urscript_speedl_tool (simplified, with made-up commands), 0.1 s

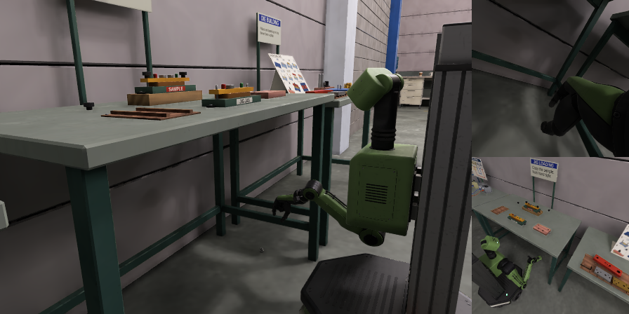R 179 613 1351, -29 95 11, -56 -26 78, 22, tips 15 22 124, 15 73 126, 6 44 74, -10 40 66. Base. Camera 944, -1 24 97, 100 2 0

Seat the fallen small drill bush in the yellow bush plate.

speedl(in_tool([0.000, 0.000, 0.000, 0.00, 0.00, 0.00]), a=5)
rq_move(198)
set_thumb([0.000, 0.000, 0.000])
set_index([0.000, 0.000, 0.000])
set_middle([0.000, 0.000, 0.000])
set_ring([0.000, 0.000, 0.000])
set_base([0.182, -0.003, -0.41])
